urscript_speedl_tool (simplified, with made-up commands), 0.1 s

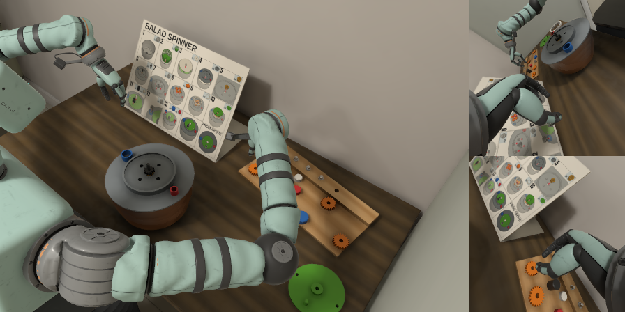R 69 757 722, -15 99 2, 17 1 99, 5, tips 13 26 103, 13 52 104, 5 36 62. L -315 706 854, 0 100 0, -88 0 48, 24, tips 13 -14 104, 13 -64 105, 6 -36 62. Base. Camera 878, 2 74 68, 100 -3 0

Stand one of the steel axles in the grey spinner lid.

right: speedl(in_tool([-0.097, 0.129, 0.035, -0.11, 0.09, 0.62]), a=5)
right: rq_move(226)
right: set_thumb([0.000, 0.000, 0.000])
right: set_index([0.000, 0.000, 0.000])
right: set_middle([0.000, 0.000, 0.000])
left: speedl(in_tool([0.000, 0.000, 0.000, 0.00, 0.00, 0.00]), a=5)
left: rq_move(179)
left: set_thumb([0.000, 0.000, 0.000])
left: set_index([0.000, 0.000, 0.000])
left: set_middle([0.000, 0.000, 0.000])
set_base([0.000, 0.000, 0.00])
